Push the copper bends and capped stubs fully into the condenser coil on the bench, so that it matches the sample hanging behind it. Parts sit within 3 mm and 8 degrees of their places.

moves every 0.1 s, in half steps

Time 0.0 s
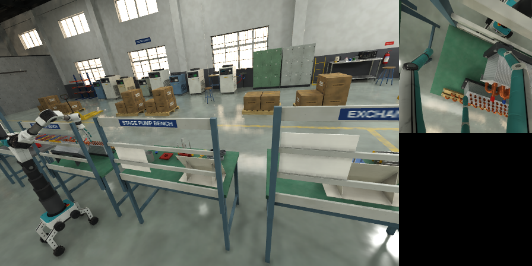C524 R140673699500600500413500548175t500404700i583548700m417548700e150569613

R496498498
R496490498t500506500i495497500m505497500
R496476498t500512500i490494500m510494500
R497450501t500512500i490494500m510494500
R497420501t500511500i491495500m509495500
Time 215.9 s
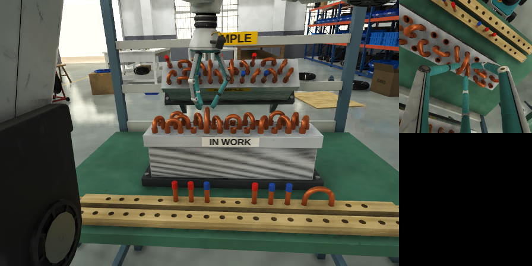C521 R504544428496600499400496509039t500474699i522513699m478513699e567475360

R553462469498528499500e549478465
R574478458498538499500
R587492451498546499500
R592498450498548499500
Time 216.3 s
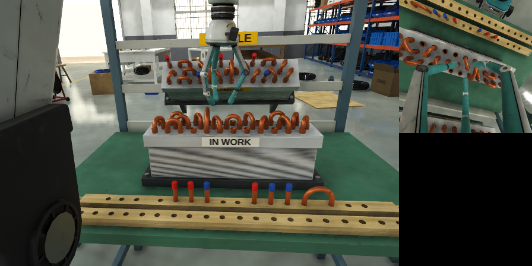C521 R516541422496600500405497530045t500471699i525514699m475515699e576473353

R592498450498548499500
R592498450498548499500
R592498450498548499500
R592498450498548499500
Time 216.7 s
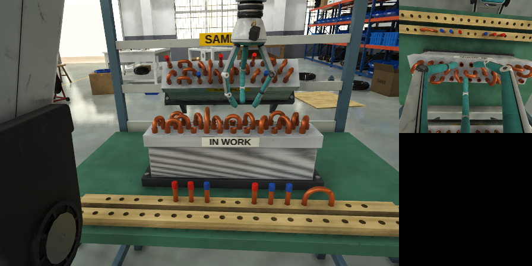C521 R532541414497600501416497555045t500471699i525514699m475515699e587472341

R592500450498548499500
R592500450498548499500
R590500448498548499500
R589504450498548499500e541480422
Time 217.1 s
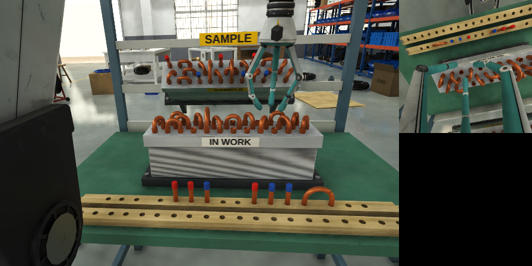C521 R547541406497600501435498576045t500471699i525514699m475515699e595470328

R583514450498548499500e537480424
R576524455498548499500
R568538456498548499500
R560548459498548499500
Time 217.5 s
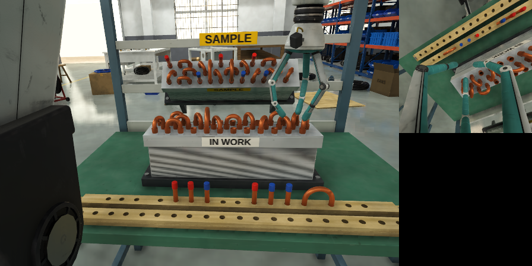C521 R560546399498600501458499591045t500471699i525514699m475515699e601468317

R551562460498548499500
R544572462500548497500
R540584463500548497500
R537588463500548497500
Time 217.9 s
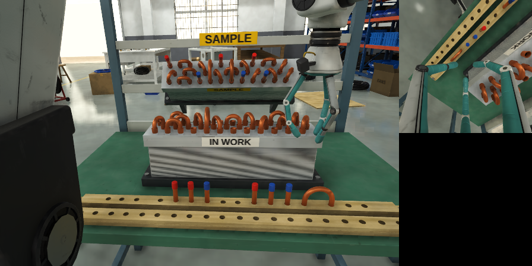C521 R568559393499600500484500599045t500471699i525514699m475515699e603469310

R533592468498548499500
R528594471500546500500
R520598477501532498500
R512596484
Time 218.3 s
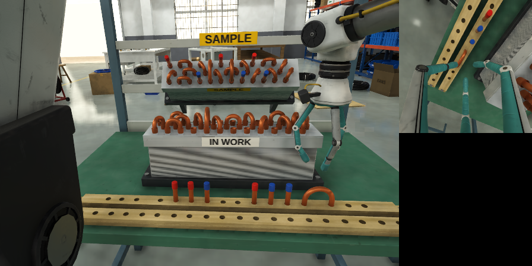C521 R573575389500600500507500600045t500471699i525514699m475515699e603472307

R505578491
R501556496
R500530497500500500500
R500514497
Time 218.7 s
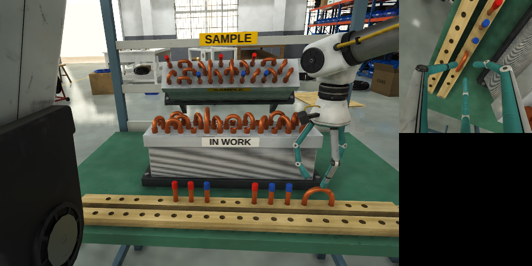C521 R574584388500600500508500600045t500471699i525514699m475515699e602476307

hold
R496500499
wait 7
R497496500
hold
hold
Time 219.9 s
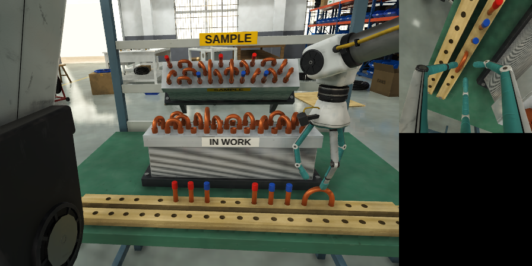C521 R573585388500600500508500600045t500471699i525514699m475515699e602476308

R498504499
R498514499
R498520499e498502506
R498518499
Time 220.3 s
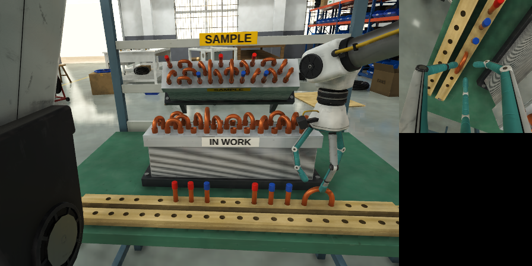C521 R573587388500600500508500600045t500471699i525514699m475515699e601477308

R500512500
R498506499
hold
hold
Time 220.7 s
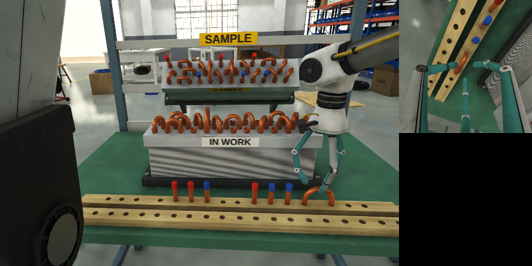C521 R574589388500600500508500600045t500471699i525514699m475515699e601477309

Rt500502500i498499500m502499500
Rt500504500i496498500m504497500
Rt500504500i496498500
Rt500504500i496498500m504498500
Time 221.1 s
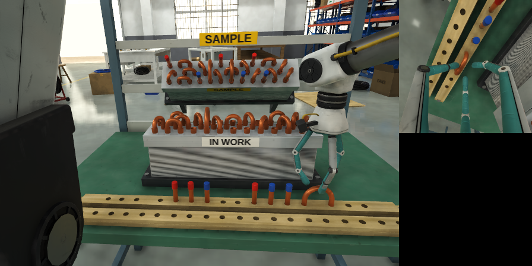C521 R574589388500600500508500600037t500475699i521512699m479512699e601477309

Rt500504500i496498500m504498500
Rt500504500i496498500m504498500
Rt500504500i496498500m504498500
Rt500504500i496497500m504498500
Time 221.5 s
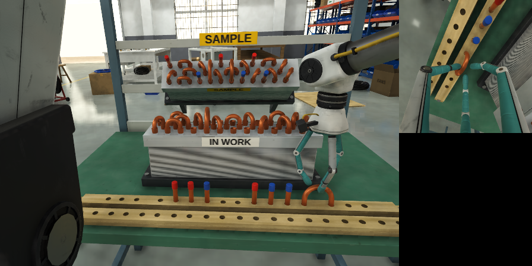C521 R574589388500600500508500600026t500480699i516510699m483510699e601477309

Rt500504500i496497500m504498500
Rt500504500i496497500m504498500
R498498499t500499500i496498500m504498500
Ri496498500m504497500
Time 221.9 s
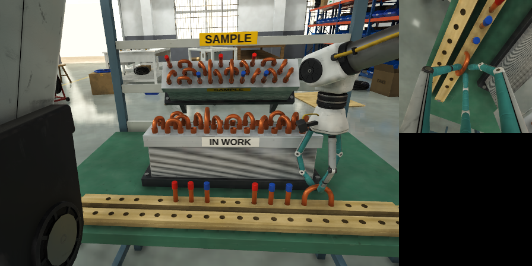C521 R574589388500600500508500600017t500481699i511506699m488507699e601477309

R498498499i496498500m504497500
Ri496498500m504497500
Ri496498500m504498500
Ri496498500m504498500
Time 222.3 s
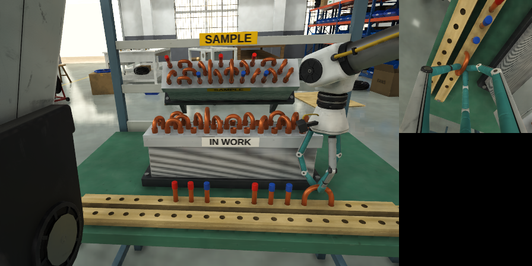C521 R574589388500600500508500600011t500480699i507504700m493504700e601477309

Ri496497500m504498500
Ri496497500m504497500
R498498496t500503500i498499499m502498499
R496498486t500503499i498499498
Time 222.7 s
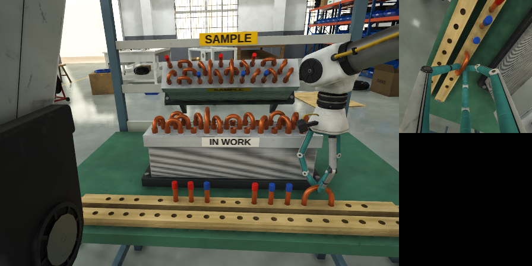C521 R574589388500600500508500600009t500480700i505503700m495503700e601477309

R496496478m502499498
R496484478
R498468487t500502500
R498442496
